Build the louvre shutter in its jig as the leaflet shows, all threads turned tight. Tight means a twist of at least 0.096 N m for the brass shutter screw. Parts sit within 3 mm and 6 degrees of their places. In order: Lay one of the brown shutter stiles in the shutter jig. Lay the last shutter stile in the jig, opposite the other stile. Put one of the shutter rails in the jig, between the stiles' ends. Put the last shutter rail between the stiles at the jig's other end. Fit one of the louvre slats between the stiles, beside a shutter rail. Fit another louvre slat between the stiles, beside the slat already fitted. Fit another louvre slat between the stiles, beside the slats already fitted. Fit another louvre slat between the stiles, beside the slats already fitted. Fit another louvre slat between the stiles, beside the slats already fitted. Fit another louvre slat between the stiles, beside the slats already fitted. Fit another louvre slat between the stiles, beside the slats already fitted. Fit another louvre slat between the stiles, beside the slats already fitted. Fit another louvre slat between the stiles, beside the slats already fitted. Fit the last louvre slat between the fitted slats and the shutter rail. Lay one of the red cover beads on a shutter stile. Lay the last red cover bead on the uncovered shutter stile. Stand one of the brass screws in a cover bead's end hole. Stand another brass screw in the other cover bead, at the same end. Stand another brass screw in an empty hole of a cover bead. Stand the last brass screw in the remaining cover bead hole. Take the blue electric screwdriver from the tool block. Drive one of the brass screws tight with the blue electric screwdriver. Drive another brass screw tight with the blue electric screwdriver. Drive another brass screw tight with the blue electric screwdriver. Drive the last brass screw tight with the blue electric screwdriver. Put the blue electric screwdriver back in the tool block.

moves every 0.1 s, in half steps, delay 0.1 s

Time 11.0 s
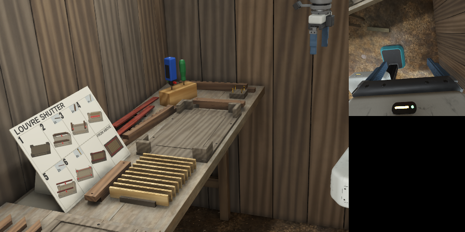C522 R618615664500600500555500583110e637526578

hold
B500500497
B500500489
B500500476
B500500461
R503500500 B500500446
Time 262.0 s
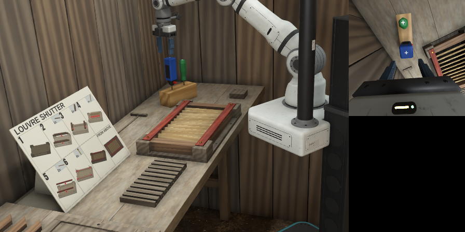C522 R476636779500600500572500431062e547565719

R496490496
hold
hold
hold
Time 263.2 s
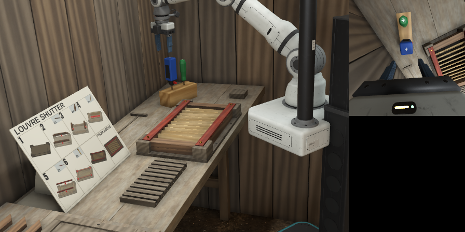C522 R475633777500600500572500431062e546565718

done
